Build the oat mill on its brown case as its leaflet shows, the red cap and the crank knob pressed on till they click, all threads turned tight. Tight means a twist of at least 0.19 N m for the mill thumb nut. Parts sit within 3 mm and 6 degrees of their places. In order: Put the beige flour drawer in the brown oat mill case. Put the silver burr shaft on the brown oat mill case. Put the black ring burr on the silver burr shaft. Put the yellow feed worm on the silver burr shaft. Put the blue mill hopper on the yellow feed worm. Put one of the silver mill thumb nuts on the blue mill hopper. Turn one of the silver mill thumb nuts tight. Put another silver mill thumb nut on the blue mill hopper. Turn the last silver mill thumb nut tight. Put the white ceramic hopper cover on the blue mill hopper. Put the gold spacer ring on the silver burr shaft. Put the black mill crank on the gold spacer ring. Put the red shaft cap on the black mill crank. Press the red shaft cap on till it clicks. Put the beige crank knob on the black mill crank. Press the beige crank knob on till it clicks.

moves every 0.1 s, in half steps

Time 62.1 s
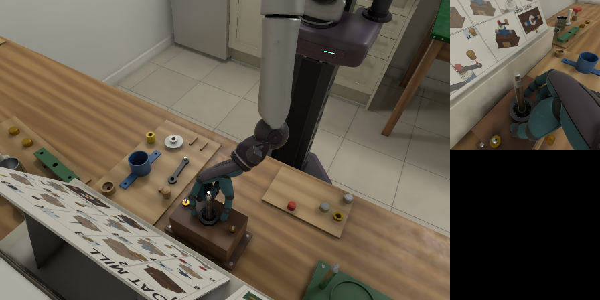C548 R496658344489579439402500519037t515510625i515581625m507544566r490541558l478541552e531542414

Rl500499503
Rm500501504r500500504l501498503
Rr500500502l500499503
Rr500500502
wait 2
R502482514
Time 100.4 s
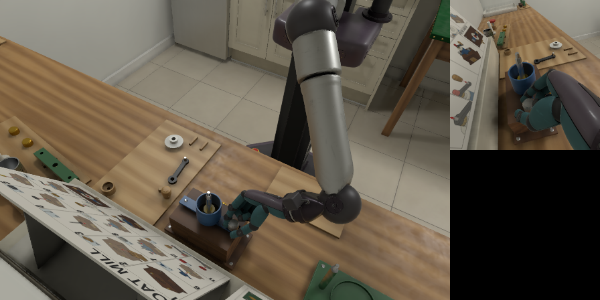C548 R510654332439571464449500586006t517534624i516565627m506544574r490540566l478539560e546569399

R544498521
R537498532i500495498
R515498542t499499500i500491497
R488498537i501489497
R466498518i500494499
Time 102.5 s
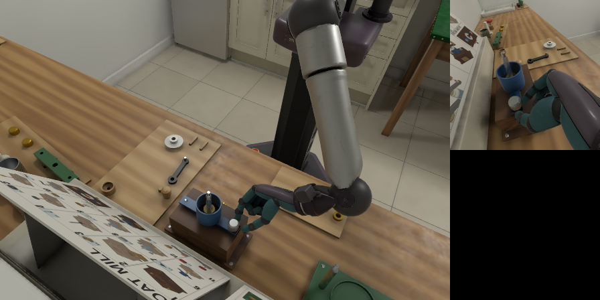C548 R515654336440571464448500586006t515531624i516561625m506544574r490540566l478539560e546566399

R481498526
R470498519
R464498502i499502500
R459498487i500503501
R456500479t503504500
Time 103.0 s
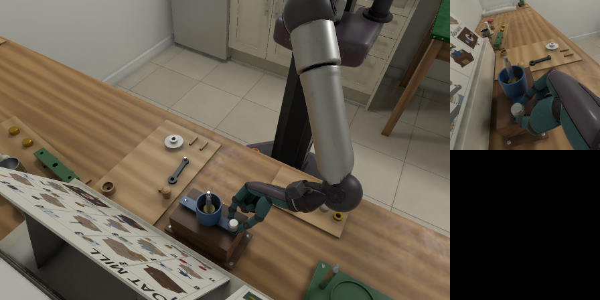C548 R512654337440571463448500585011t510526625i516560625m506544574r490540566l478539560e543565400

R471500469t506507500i500502501
R496500463t507510499
R523498476t504510498
R538498498t501503499
R542498517t499499500
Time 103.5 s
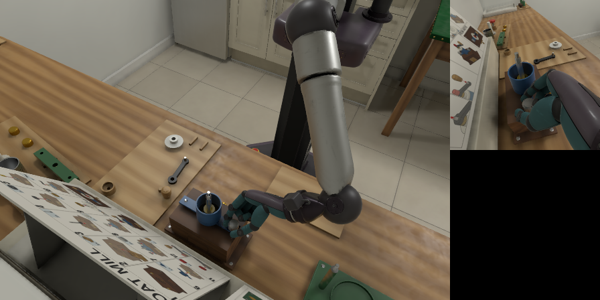C548 R510654332439571464449500586006t517534624i516567627m506544574r490540566l478539560e546570399

R543500527t498497501i499497499
R526500539i499493498
R501498542i500489497
R475498529i501490497
R461498508i500498499
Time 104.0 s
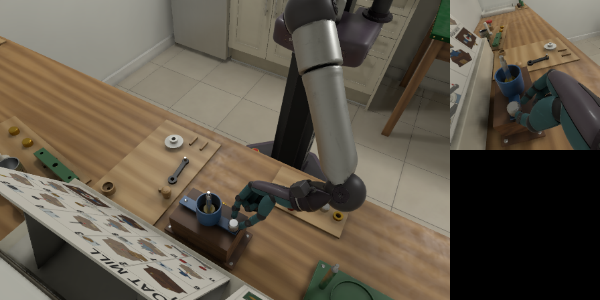C548 R514654338440571463448500585007t515530625i516560625m506544574r490540566l478539560e544564400

R457500489i499502501
R456500479t503503499
R471500469t505506499i500502501
R496500463t506510498
R523498476t504510498
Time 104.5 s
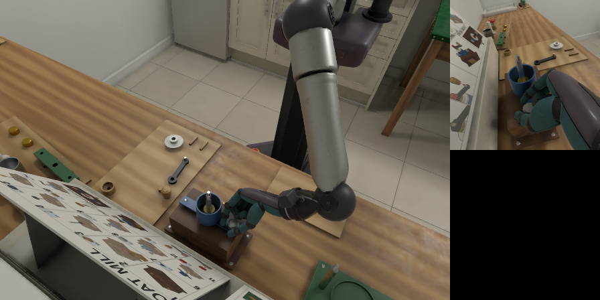C548 R508654332440571464448500586006t516532624i516562626m506544574r490540566l478539560e544568400

R538498498t501502500
R542498517t499499501
R543498529t498497501i499496499
R526498539i500492498
R501498542i500489498
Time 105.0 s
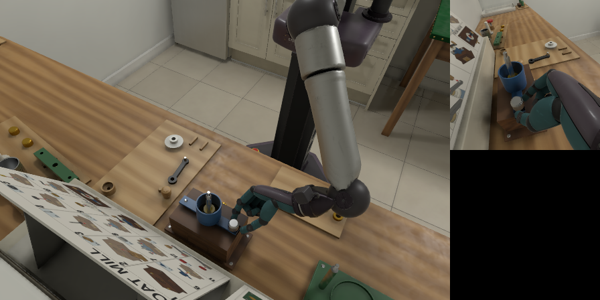C548 R515654336440571463448500585008t515531625i515565626m506544574r490540566l478539560e546567399

R475498529i501490498
R459498508i500498500
R457498489i500501500
R456500479t503503499i500503500
R471500469t506506499
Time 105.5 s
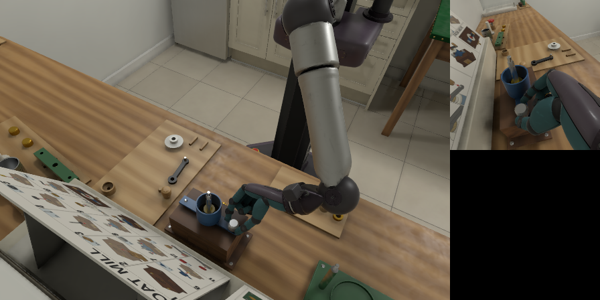C548 R509654335440571463448500585014t512524625i516561625m506544574r490540566l478539560e543566400

R496500463t506510498
R523498476t504510498
R538498498t501503500
R542498517t499499501
R543498527
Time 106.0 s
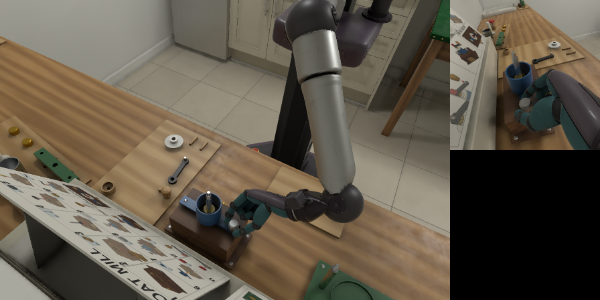C548 R511654333439571464449500586008t516533624i516569626m506544574r490540566l478539560e546569399

R526498537i500492499
R501498542t499499500i499489498
R475498529i500489498
R461498508i500497500
R457498489i500501501
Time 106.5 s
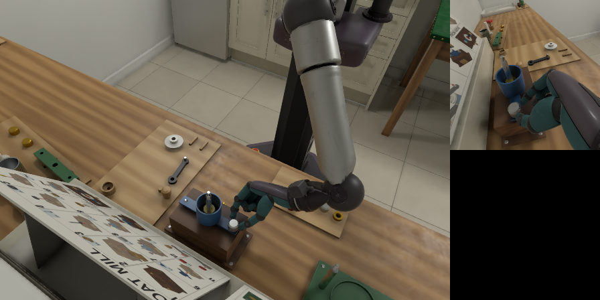C548 R512654338440571463448500585009t511528625i516560625m506544574r490540566l478539560e543565400

R454500479t503503500i500503501
R469502468t506506500i500502500
R496500463t506510499
R525498479t504509498
R538498498t500502499
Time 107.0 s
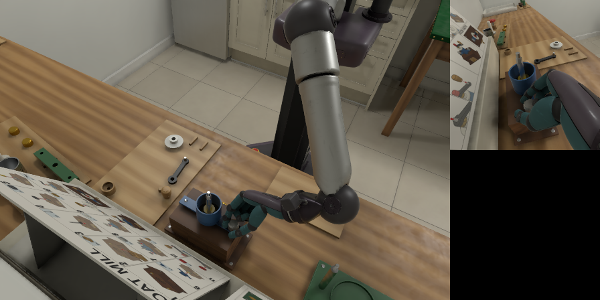C548 R509654332439571464449500586005t517534624i516564626m506544574r490540566l478539560e545570399

R540498521t499499500
R541500533
R533498528t499498500i500492498
Ri500490497
Rt499499500i500491498
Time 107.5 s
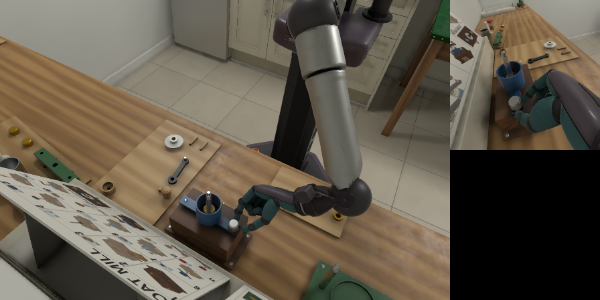C548 R515654336440571463448500585007t516532624i515564625m506544574r490540566l478539560e546567399

hold
hold
hold
R490498517
R481500526
R470498521i500499499
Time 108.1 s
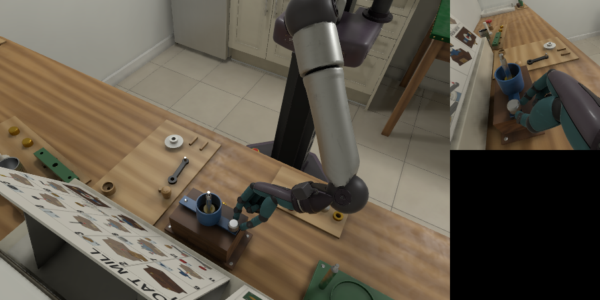C548 R514654338439571464448500586005t515531624i516559625m506544574r490540566l478539560e544565400

R464498502i499502500
R459498487i500503501
R454500477t503503500i499503501
R469502468t506506500
R496500463t507510499
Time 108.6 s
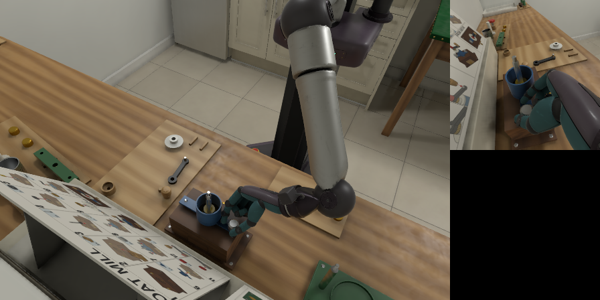C548 R508654335440571463448500585012t513526625i515561625m506544574r490540566l478539560e543567400

R525498479t505510498i500501500
R540498498t501502499
R542498517t498499500
R543500527
R526500537t499498501i500492499
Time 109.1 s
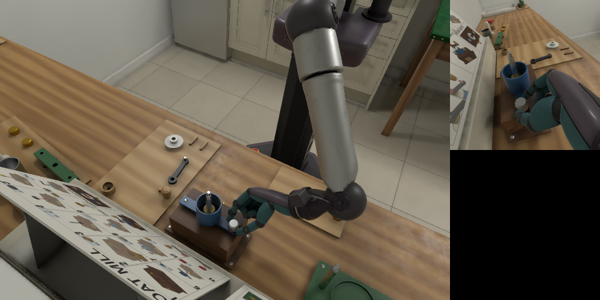C548 R513654334439571464449500586010t516533624i515571627m506544574r490540566l478539560e545568399

R501500542t499499500i500489498e487468509
R475498529i501490498
R461498508i500497499
R457498489i500501500
R456500479t503503500i499503501
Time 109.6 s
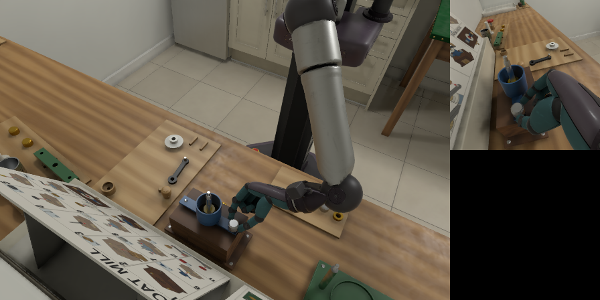C548 R511654336440571463448500585012t510525625i516560625m506544574r490540566l478539560e544565400

R471502469t506506500
R496500465t507509499
R523498478t504509499
R538498498t500502500
R542498517t498499500
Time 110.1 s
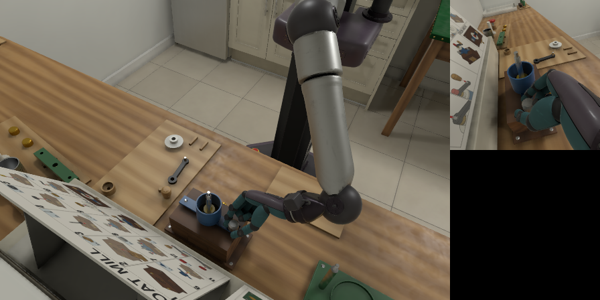C548 R510654332439571464449500586007t517533624i515567627m506544574r490540566l478539560e546569399

R541500527i500497499
R526498537i501493498
R501498542i501489497
R475498527i501490497
R461498508i500498499
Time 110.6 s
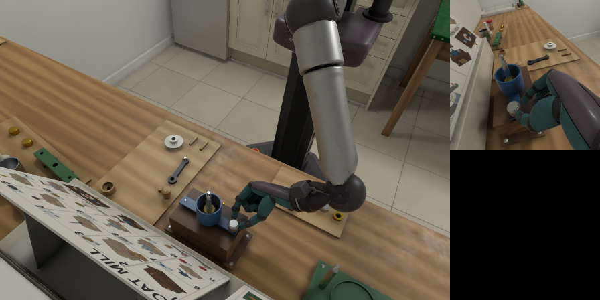C548 R514654338440571463448500585006t515531624i516560624m506544574r490540566l478539560e544564400

R457500489i499502501
R454500479
R469502468t506505500i500502501
R496500465t507509499
R525498479t505509498
